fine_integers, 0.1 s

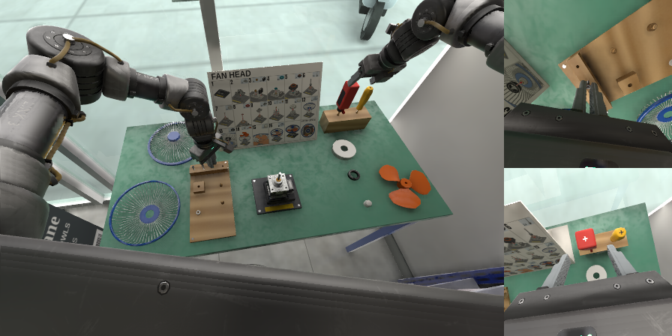R 776 -295 260, 45 12 -88, 26 -97 0, 70. L 520 201 61, 0 0 -100, -87 50 0, 8. Camera 119 8 695, 53 6 -85, 11 -99 0
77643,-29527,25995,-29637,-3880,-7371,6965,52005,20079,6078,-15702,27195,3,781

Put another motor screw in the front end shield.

77646,-29522,26017,-29643,-3918,-7392,6965,52037,20073,8072,-15696,27193,-14,0
